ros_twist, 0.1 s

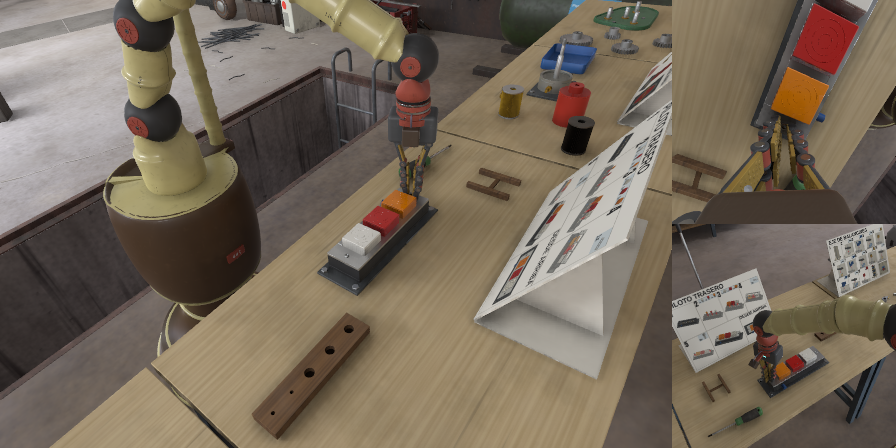R 622 212 64, 0 0 -100, -91 -42 -1, 8. Base. Camera 1005 -461 628, -51 56 -65, 78 62 -8

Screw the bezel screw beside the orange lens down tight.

twist: {linear: {x: 0.006, y: -0.002, z: 0.000}, angular: {x: -0.01, y: 0.02, z: -0.98}}
gripper: {position: 0.000}
cmd_vel: {linear: {x: 0.000, y: 0.000}, angular: {z: 0.00}}
